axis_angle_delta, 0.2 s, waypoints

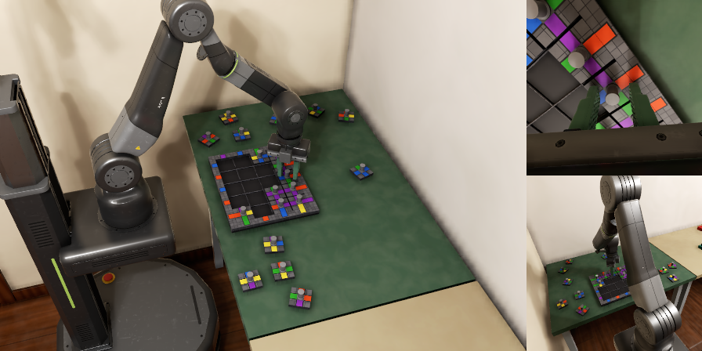R 524 -27 34, 1 0 -100, 84 -54 1, 34. Base. Camera 144 -1078 1079, 20 70 -69, 96 -28 0

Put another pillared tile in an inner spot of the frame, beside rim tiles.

position: 0.0 0.0 0.1; rotation: 0.89 -0.43 -0.16 0.1
base: 0.0 0.0 0.0
